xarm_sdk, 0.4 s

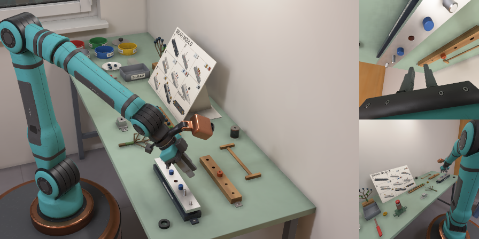R 497 -391 100, 57 -29 -77, 46 89 0, 24. Camera 130 -1571 1050, 23 82 -52, 97 -26 1
arm.set_servo_cartesian([496.7, -390.8, 100.4, 179.7, 39.6, 152.3])
arm.set_gripper_position(186)

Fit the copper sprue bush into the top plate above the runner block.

arm.set_servo_cartesian([561.5, -363.7, 105.4, 179.7, 42.2, 135.9])
arm.set_gripper_position(294)
